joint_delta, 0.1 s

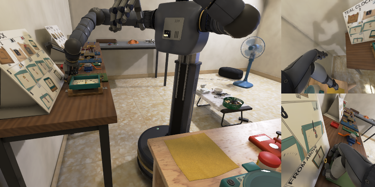R joints 94 26 -121 69 -101 95 -11, 615 -322 876, 25 -14 -96, -50 -86 0, 15, tips 17 26 106, 17 68 108, 6 43 74, -10 40 66, -21 39 60. L joints 86 33 -54 98 58 -103 50, 591 156 1153, 0 0 -100, -100 0 0, 96, tips 15 12 123, 21 -106 124, 4 -106 125, -13 -107 122, -28 -104 102. Torso joints 680. Base. Camera 947 544 1166, -67 -63 -40, -69 72 2

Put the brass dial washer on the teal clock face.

R489496498489496492499500t500499500i501500500m500500499r500500500l500500500 B500500500
